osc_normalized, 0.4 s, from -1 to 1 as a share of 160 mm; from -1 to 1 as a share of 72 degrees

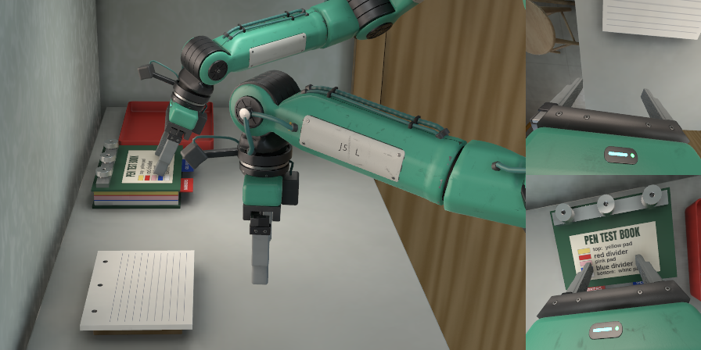R 750 -121 53, 39 5 -92, 12 -99 0, 80. L 541 358 121, 0 0 -100, 0 -100 0, 110. Base. Camera 509 1388 668, 3 -92 -39, -100 -4 3

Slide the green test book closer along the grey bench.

[-0.447, 0.062, 0.005, -0.005, -0.004, 0.052, -0.45, -0.006, -0.001, 0.004, 0.000, 0.000, 0.000, -1.00, 0.000, 0.000, 0.000]
